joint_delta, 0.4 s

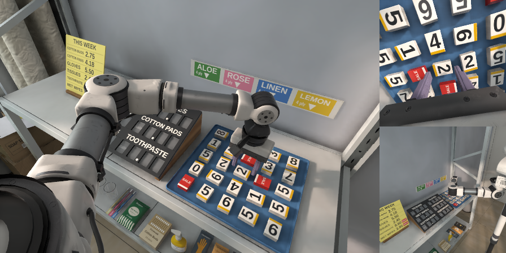R joints -40 88 95 103 93 86 120, 731 -101 44, 0 1 -100, 6 100 1, 54. Torso joints 576. Base. Camera 277 -149 567, 66 36 -66, 50 -87 2

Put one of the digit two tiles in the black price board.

R501490513497512489501500 B500500500
